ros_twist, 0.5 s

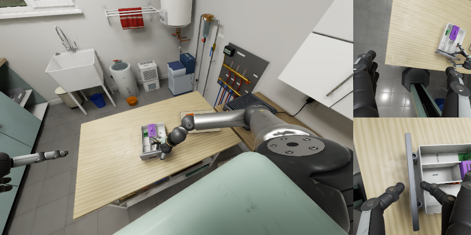R 448 -84 86, 25 46 -85, 95 -29 13, 29, tips 0 -24 144, 23 98 133, 0 23 146, -23 98 133. L 417 275 425, 37 -12 -92, -1 -99 12, 126, tips 0 76 145, 23 -74 147, 0 -74 147, -23 -74 147. Base. Head -28 50. Camera 122 -36 783, 56 -31 -77, -47 -88 0

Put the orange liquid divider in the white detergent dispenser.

right_twist: {linear: {x: 0.069, y: -0.131, z: 0.084}, angular: {x: 0.00, y: 0.00, z: 0.01}}
right_gripper: {position: 0.029}
right_thumb: {thumb_x: 0.000, thumb_y: 0.000, thumb_z: 0.000}
right_index: {index_x: 0.000, index_y: -0.002, index_z: 0.003}
right_middle: {middle_x: 0.000, middle_y: 0.000, middle_z: 0.000}
right_ring: {ring_x: 0.000, ring_y: 0.003, ring_z: 0.000}
left_twist: {linear: {x: 0.000, y: 0.001, z: 0.000}, angular: {x: 0.00, y: 0.00, z: 0.00}}
left_gripper: {position: 0.126}
left_thumb: {thumb_x: 0.000, thumb_y: 0.000, thumb_z: 0.000}
left_index: {index_x: 0.000, index_y: 0.000, index_z: 0.000}
left_middle: {middle_x: 0.000, middle_y: 0.000, middle_z: 0.000}
left_ring: {ring_x: 0.000, ring_y: 0.000, ring_z: 0.000}
cmd_vel: {linear: {x: 0.000, y: 0.000}, angular: {z: 0.000}}
head: {pan: 0.00, tilt: 0.00}
